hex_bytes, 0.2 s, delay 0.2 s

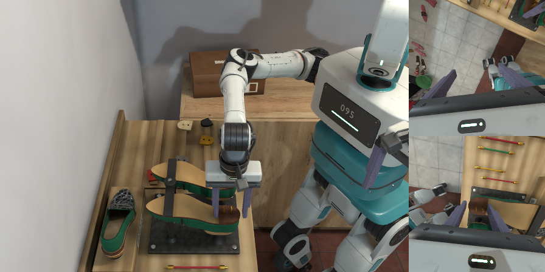R 70 847 668, 0 100 0, -100 0 1, 62. L 380 637 519, 0 100 0, -49 0 87, 128. Camera 1857, 0 66 75, 100 0 0

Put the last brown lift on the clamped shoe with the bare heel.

75A8246767FF7FB8CE8217FF800800800800800000
